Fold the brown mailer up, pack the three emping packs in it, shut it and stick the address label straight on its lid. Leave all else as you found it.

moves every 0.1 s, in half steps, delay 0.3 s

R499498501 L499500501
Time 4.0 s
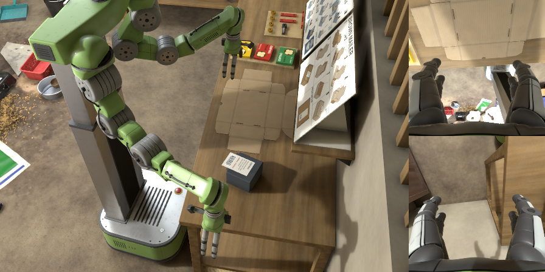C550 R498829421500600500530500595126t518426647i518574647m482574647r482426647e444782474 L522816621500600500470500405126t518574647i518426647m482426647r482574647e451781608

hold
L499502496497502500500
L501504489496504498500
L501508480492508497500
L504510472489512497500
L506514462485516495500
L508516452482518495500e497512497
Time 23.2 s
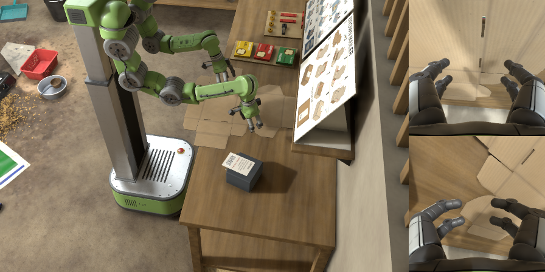C550 R540851567511599511460495592046t518469630i518531630m482531630r482469631e459806572 L516860640534593488520505598099t519558647i518442647m482442647r482558647e428823680

R538474512495464510500 L446498460501500499500
R539474514495462510500 L447498461501500499500
R539474511495464510500 L447498461501502499500
R538474512495466510500 L448496463503502500500
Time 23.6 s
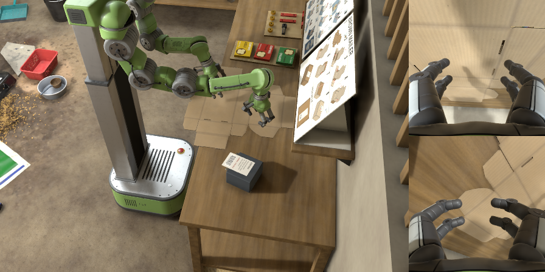C550 R548846569500600510438492578046t518469630i518531630m482531630r482469631e472794572 L505860631536593490520503598099t519558647i518442647m482442647r482558647e425822684

R533476510497468508500 L451498466503500500500
R521484508497478505500 L467498478
R507492505499490501500 L485498489
R499496501 L495498497
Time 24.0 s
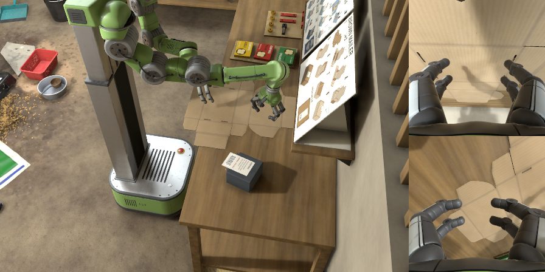C550 R555842571491599506422489562046t518469630i518531630m482531630r482469631e486780574 L496860624537593491521501598099t519558647i518442647m482442647r482558647e427822688

hold
hold
hold
hold
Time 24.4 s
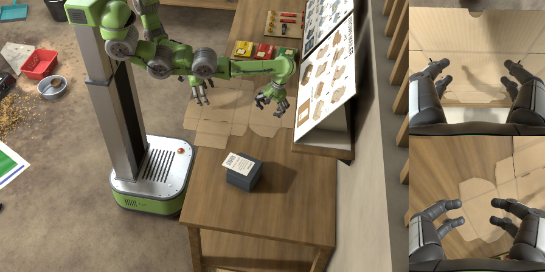C550 R559839573486599503415486551046t518469630i518531630m482531630r482469631e491773575 L491859620537593493520500598099t518558647i518442647m482442647r482558647e428822688

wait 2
R496496501 L499500499
hold
R496498501
hold
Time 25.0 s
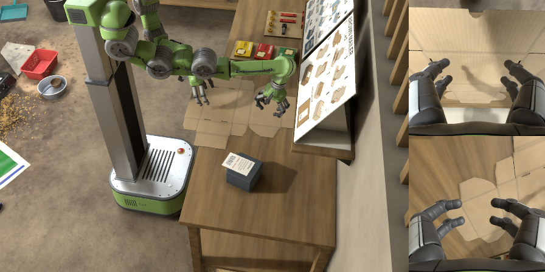C550 R559839572486599503415487551046t518469630i518531630m482531630r482469631e491773575 L491859620536593492520500598099t519558647i518442647m482442647r482558647e428822688

hold
L494520538499500496500
L490540570499500493500
L489538560
L494524527
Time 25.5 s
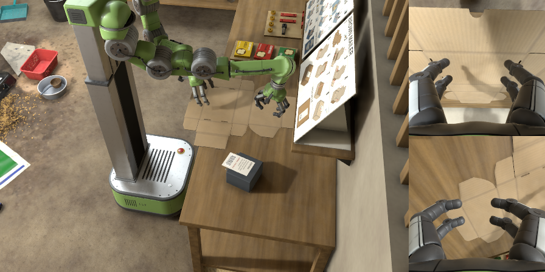C550 R559839573486599503415487551046t518469630i518531630m482531630r482469631e490774575 L491859620536593492520500598099t519558647i518442647m482442647r482558647e428822688

L498518504499500499500
L499518499
L499518499
R500502497 L499516499
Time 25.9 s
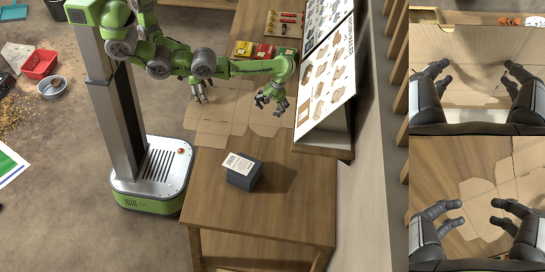C550 R559839573487599503415487551046t518469630i518531630m482531630r482469631e490774575 L489866630539592492521500598099t518558647i518442647m482442647r482558647e420821697

R509522492500500497500 L497516500
R516540485 L499516501
R513534488500500497500e514486495
R507514493e507488499 L500504500
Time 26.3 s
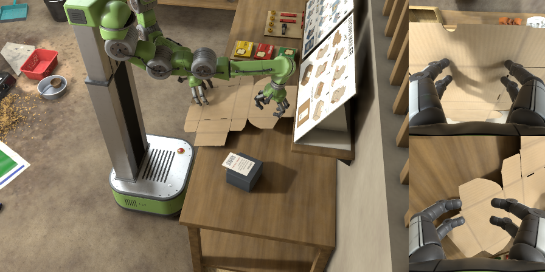C550 R559840573486599503415487551046t518469630i518531630m482531630r482469631e491774575 L490870630539591491520501598099t518558646i518442646m482442647r482558647e420821698

hold
hold
hold
hold
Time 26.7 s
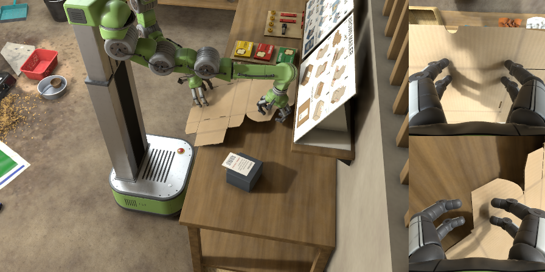C550 R562846570487599503415488551046t518469630i518531630m482531630r482469631e494772574 L489872630539592492520500598100t518558646i518442646m482442647r482558646e420821698

R490504506
R481508512
R477510513 Lr500500501
R477508513
